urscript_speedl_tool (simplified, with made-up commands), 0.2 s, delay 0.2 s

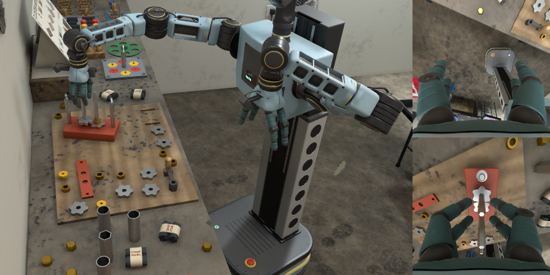R -393 887 1416, -1 100 0, 4 0 100, 30, tips 19 -23 131, 19 23 131, -19 23 131, -19 -23 131. L 190 688 984, 0 100 0, -58 0 81, 112, tips 19 66 131, 19 -66 131, -19 -66 131, -19 66 131. Base. Camera 1051, 4 59 81, 100 -6 0

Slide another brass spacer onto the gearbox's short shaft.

right: speedl(in_tool([-0.186, -0.065, -0.029, 0.00, 0.00, 0.00]), a=5)
right: rq_move(210)
right: set_thumb([0.000, -0.005, 0.003])
right: set_index([0.000, 0.004, 0.005])
right: set_middle([0.000, 0.006, 0.005])
right: set_ring([0.000, -0.004, 0.005])
left: speedl(in_tool([0.000, 0.000, 0.000, 0.00, 0.00, 0.00]), a=5)
left: rq_move(0)
left: set_thumb([0.000, 0.000, 0.000])
left: set_index([0.000, 0.000, 0.000])
left: set_middle([0.000, 0.000, 0.000])
left: set_ring([0.000, 0.000, 0.000])
set_base([0.000, 0.000, 0.00])
